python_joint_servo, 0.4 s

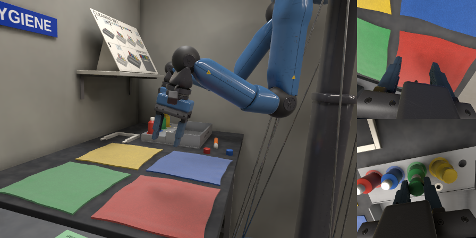R joints -1 24 83 0 -97 1, 613 -204 143, 17 0 -98, 1 -100 0, 29. L joints 32 -7 122 7 -105 -120, 378 375 143, 21 0 -98, -98 -1 -21, 56. Torso joints 757. Base. Camera 149 1000 312, 29 -94 -17, -95 -31 4
right.servo_j([-0.024, 0.415, 1.457, -0.005, -1.698, 0.018])
right.gripper.move(0.029)
left.servo_j([0.567, -0.115, 2.137, 0.118, -1.839, -2.090])
left.gripper.move(0.056)
torso.move(0.757)
base.move(0.000, 0.000, 0.000)

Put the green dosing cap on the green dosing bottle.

right.servo_j([-0.026, 0.425, 1.415, -0.005, -1.665, 0.020])
right.gripper.move(0.000)
